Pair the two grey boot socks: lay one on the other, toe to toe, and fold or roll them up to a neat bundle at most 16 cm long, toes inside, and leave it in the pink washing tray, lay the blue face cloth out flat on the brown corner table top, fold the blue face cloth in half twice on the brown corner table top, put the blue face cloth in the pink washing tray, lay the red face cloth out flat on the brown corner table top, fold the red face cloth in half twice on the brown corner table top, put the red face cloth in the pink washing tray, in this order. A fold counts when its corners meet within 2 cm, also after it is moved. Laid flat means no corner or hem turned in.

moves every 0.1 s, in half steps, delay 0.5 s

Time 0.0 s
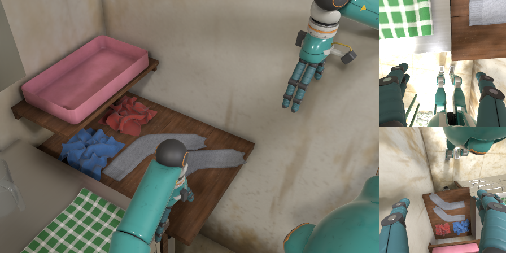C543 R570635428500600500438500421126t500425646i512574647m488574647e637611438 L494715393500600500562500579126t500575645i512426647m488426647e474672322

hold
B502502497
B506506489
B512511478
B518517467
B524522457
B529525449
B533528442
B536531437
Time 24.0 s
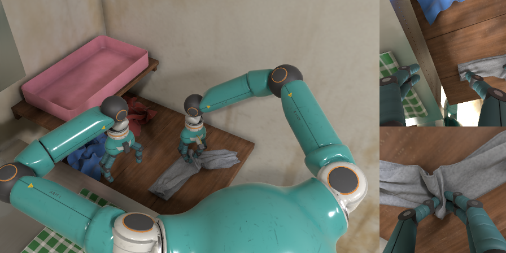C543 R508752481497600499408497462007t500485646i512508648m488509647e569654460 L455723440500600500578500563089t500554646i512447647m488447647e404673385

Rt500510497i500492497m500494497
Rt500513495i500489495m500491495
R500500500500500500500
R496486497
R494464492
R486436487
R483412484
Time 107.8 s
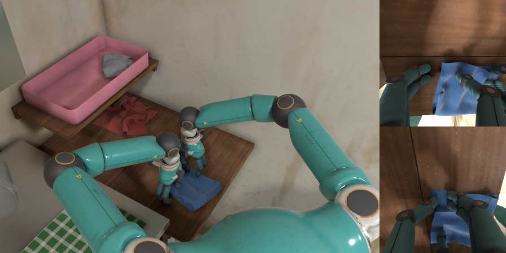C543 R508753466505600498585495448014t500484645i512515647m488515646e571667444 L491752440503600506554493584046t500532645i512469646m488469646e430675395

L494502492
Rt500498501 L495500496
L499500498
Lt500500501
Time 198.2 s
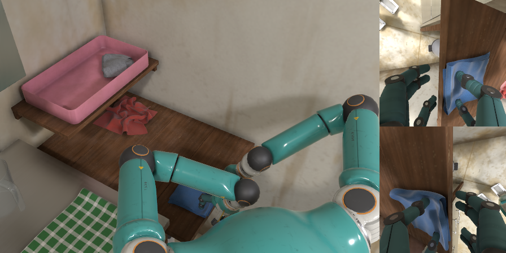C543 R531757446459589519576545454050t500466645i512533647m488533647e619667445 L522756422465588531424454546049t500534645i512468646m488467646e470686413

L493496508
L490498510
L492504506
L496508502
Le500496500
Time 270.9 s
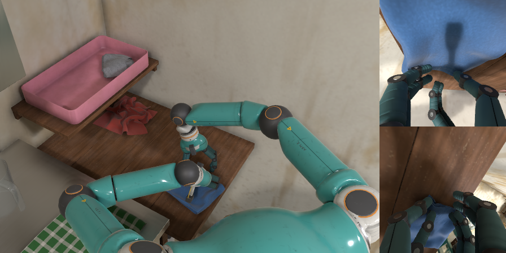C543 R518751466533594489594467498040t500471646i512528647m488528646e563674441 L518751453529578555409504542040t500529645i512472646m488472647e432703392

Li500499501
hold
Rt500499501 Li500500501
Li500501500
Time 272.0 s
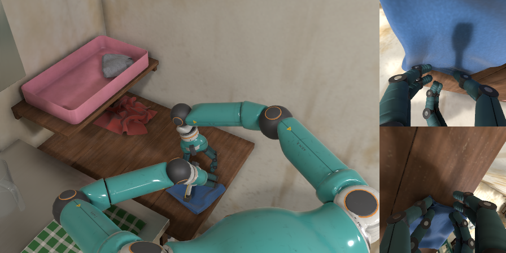C543 R518751466533594489594467498040t500471645i512528647m488528646e563675441 L518751453536578552410513542040t500529645i512471647m488472647e430704389

hold
hold
L502508499t500506501i500496500m500495500
L505508497498500501500t500507501i500495500
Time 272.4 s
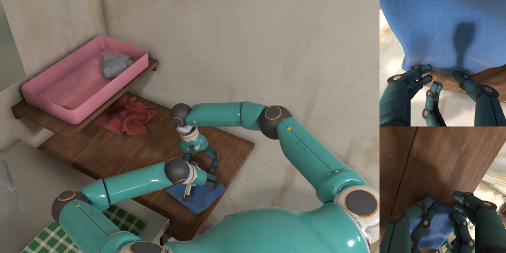C543 R518751466533594489594467498040t500471645i512528647m488528646e563675441 L518752453537578551411514543040t500529645i512471647m488472647e429704389

L507506496t500508501i500494500
L505506497499500503500t500507501
L504508498t500506500i500496500
hold
Lt500505500i500498500
hold
Rt500498500 Lt500504501
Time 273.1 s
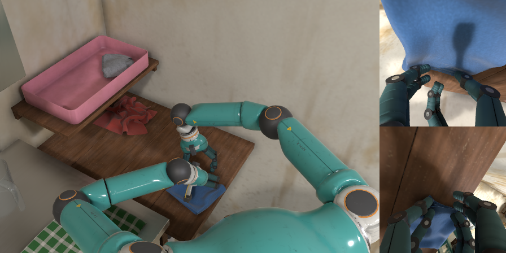C543 R518751466533594489594467498040t500471646i512528647m488528646e563675441 L518751453536578551411513543047t500532645i512468646m488468647e430704389

Lt500499500i500501500m500502500
Lt500495499i500504499m500505499
Lt500493499i500506499m500506499
R505504497
R507504496 Li500503500
R509504495 Lt500499501
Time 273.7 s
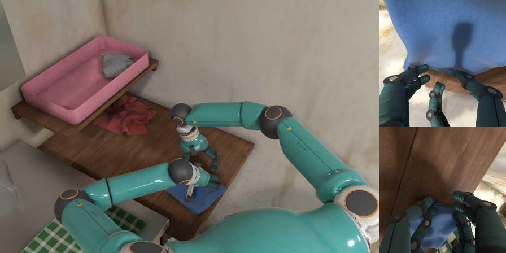C543 R518751466533594489594467498040t500471645i512528647m488528646e563675441 L519752453535578551410512543051t500535645i512466646m488467647e431704390

Li500502501
R504506498 Lm500500501
hold
hold
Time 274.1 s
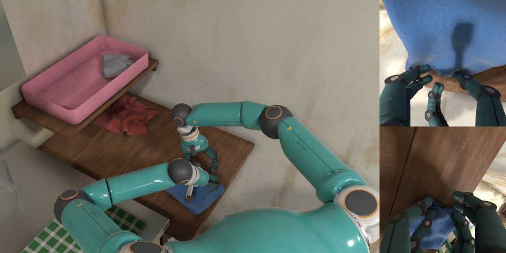C543 R519751466533594489594467498040t500471645i512528647m488528646e563674441 L519752453535578551410512543041t500529644i512469646m488473646e431704390

Rt500499501
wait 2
L500504500501500502500
L503502501505498509500
L506500499507498517500
L508500498510500522500
L510500497511500524500
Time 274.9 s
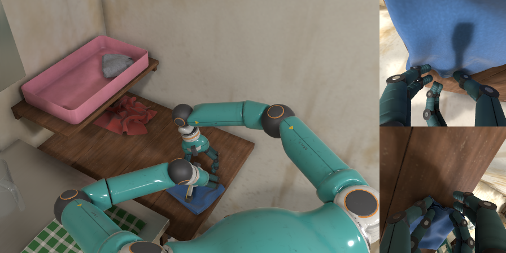C543 R519751466533594489594467498040t500471646i512528647m488528646e564674442 L519752453535578551410513543040t500529645i512470646m488473647e431704390

L511500494511500524500
L511502494509500520500m500501500
L511504494506500515500
L511504494
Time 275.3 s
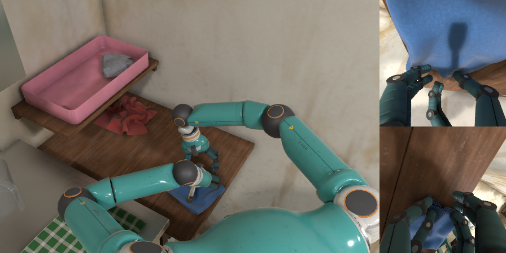C543 R519751466533594489594467498040t500471646i512528647m488528646e565674442 L520751452529579555410503542040t500529645i512471646m488473647e433704391

L510504493i500497501
L507504496501500502500t500499500m500501500
L504504498
Lt500505500i500489501m500493500
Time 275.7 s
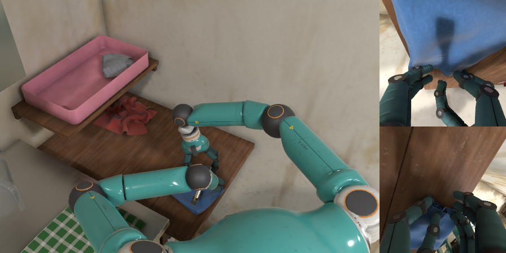C543 R519751466533594489594467498040t500471646i512528647m488528646e564674442 L522750451516578561410486542037t500529645i512475645m488473647e439704397

R500500500500500500500 L500500500i500487502
Li500486502
Li500488502
Rt500499500 Li500489501
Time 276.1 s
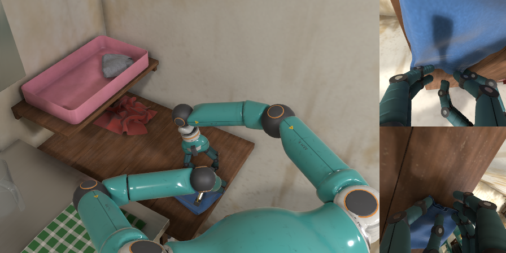C543 R519751466533594489594467498040t500471646i512528647m488528646e565674442 L523750450515578561411484542036t500529645i512476645m488474647e441704397

R500502500
Li500491501
hold
hold
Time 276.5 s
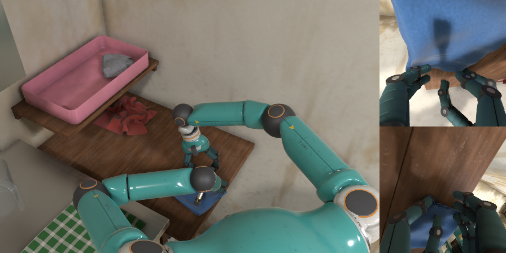C543 R519751466532594490594467498041t500470646i512528647m488528646e565674442 L523750450515578561411484542047t500533645i512469646m488468647e441704398

R497492504 Li500494501
R493478508 Li500495502
R488470511t500501500
R485476510
R489488508 Li500496501
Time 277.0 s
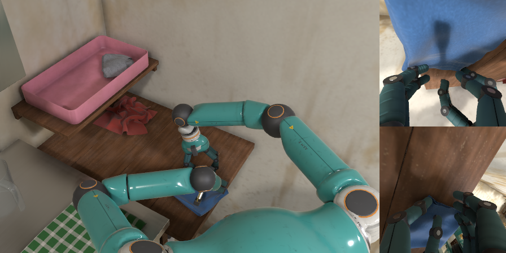C543 R519751466533594489594467498041t500470646i512528647m488528646e565674442 L523750450515578561411484542050t500534645i512465646m488467647e441704397

R494496506
hold
Li500496501
hold
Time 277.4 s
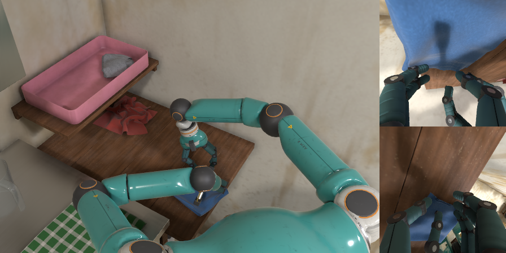C543 R517746467533594489594467498041t500470646i512528647m488528646e563672441 L523749450515578561411485542050t500534645i512465647m488467647e440704398

R502506495 L501506502i500496501
R503512489499500498500 Li500497501
R504516486
R502516487499500498500
R502512492 Li500497500
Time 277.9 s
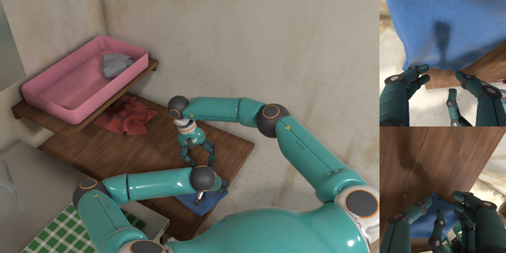C543 R516745468533594489594467498040t500471646i512528647m488528646e560672440 L523749450515578561411485542050t500534645i512466647m488467647e440704397

hold
hold
hold
Li500498501
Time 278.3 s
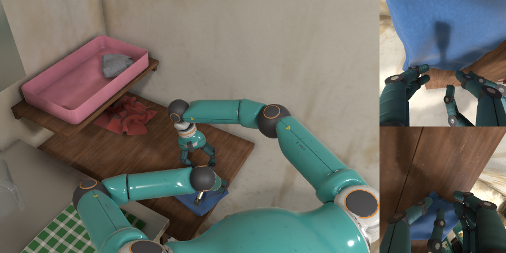C543 R517747465534594489594466498040t500471646i512528647m488528646e561673440 L523749450516578561411485542050t500534645i512466647m488467647e440704397

R498504501
R499508503
R499510503
R499510503 Li500498501
R500508500
R500506500
